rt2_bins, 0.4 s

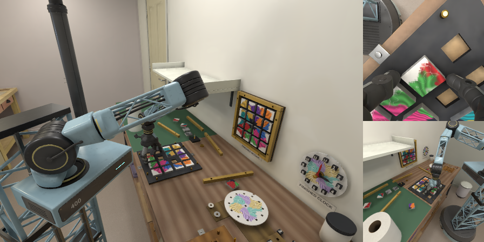R 51 536 1006, 0 0 -100, -4 100 0, 74, tips 0 -50 176, 30 107 171, 0 48 178, -30 97 175. Base. Camera 643 -313 1734, -36 83 -42, 91 40 1

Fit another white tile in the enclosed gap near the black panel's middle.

0 128 128 131 128 128 128 123 128 125 128 128 133 125 128 130 128 128 134 124 128 128 128
